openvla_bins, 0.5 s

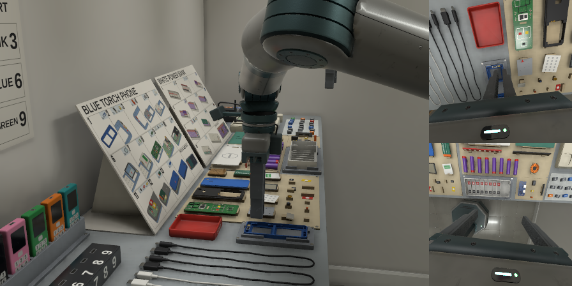R 357 -188 1388, 1 97 25, 31 -25 92, 128. L 87 136 918, 1 97 25, 21 -25 94, 12. Base. Camera 412, -1 -97 -26

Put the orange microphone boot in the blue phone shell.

128 128 128 128 128 128 255 187 111 175 128 128 128 44 128 128 128
